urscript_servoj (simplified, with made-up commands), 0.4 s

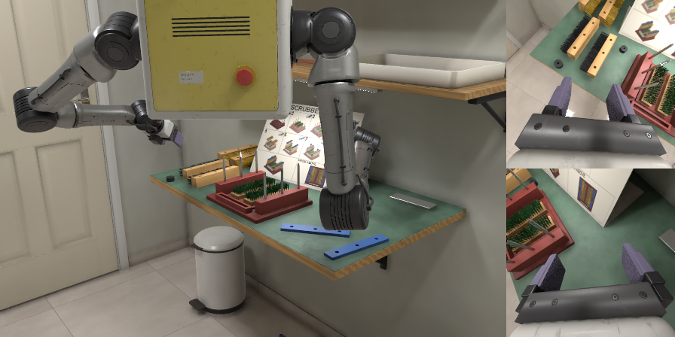R joints -17 5 15 123 35 -64 147, 397 -288 153, 72 26 -64, 35 -94 0, 94. L joints 26 59 -53 113 -156 39 43, 517 287 205, 72 -26 -64, -35 -94 -1, 58. Torso joints 527. Base. Camera -1093 -216 638, 94 13 -31, 13 -99 -3
right: servoj([-0.3003, 0.0786, 0.2560, 2.1404, 0.6029, -1.1090, 2.5690])
right: rq_move(0)
left: servoj([0.4585, 1.0344, -0.9292, 1.9645, -2.7286, 0.6775, 0.7444])
left: rq_move(97)
set_torso([0.527])
set_base([0.000, 0.000, 0.0000])

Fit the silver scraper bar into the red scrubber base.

right: servoj([-0.2914, 0.1274, 0.2796, 2.1038, 0.6752, -1.1060, 2.5357])
right: rq_move(71)
left: servoj([0.4588, 1.0307, -0.9291, 1.9642, -2.7302, 0.6795, 0.7453])
set_base([0.000, 0.000, 0.0001])
